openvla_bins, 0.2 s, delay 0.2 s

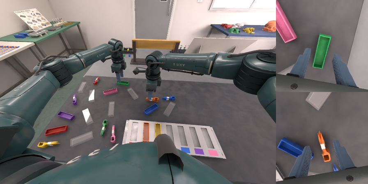R 68 12 563, -1 70 72, 14 -71 69, 44. L -119 -97 668, -1 69 72, 22 -70 68, 44. Base. Head 13 46. Camera 468, 0 -70 -72

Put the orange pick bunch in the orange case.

132 135 134 128 127 127 54 128 128 128 128 128 128 103 128 128 128 128 128
